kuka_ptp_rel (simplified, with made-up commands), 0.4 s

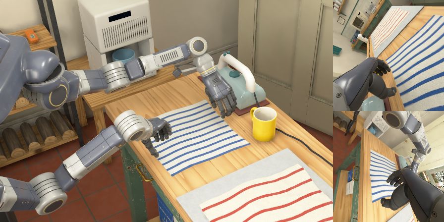R joints -72 51 29 71 3 -80 -59, 365 309 117, 25 14 -96, -17 98 10, 50, tips 14 15 124, 21 79 125, 4 80 125, -12 80 122, -28 82 109. L joints 68 68 -50 38 83 -83 -90, 502 588 69, 13 11 -99, -71 71 -1, 50, tips 15 -15 124, 21 -79 125, 4 -79 125, -12 -80 122, -28 -82 109. Torso joints 599. Camera 813 -798 1192, -27 74 -62, 95 29 -7

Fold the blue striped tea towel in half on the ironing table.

R: PTP_REL {A1 2.71, A2 4.94, A3 -3.27, A4 -15.16, A5 6.80, A6 2.68, A7 -14.66}
R: GRIP(49.8)
L: PTP_REL {A1 -1.27, A2 0.52, A3 0.21, A4 -2.89, A5 0.13, A6 0.35, A7 -2.53}
L: GRIP(49.7)
